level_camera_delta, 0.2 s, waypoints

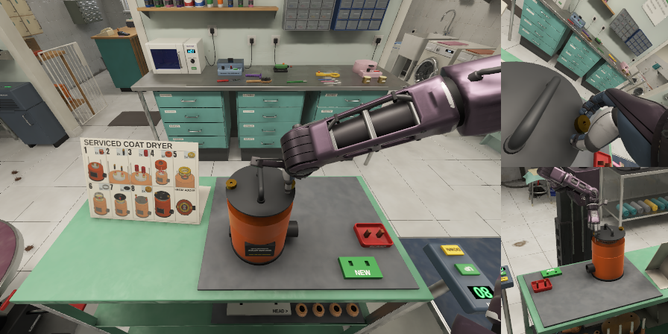R 97 371 355, 1 100 -1, 25 1 97, 34, tips 13 16 104, 20 63 105, 5 63 105, -8 34 55, -18 33 50. Base. Camera 653, 0 66 75, 100 0 0

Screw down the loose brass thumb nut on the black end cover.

R502500502500400500501t499500500i500501500m500501500r500500500l500500500 B500500500
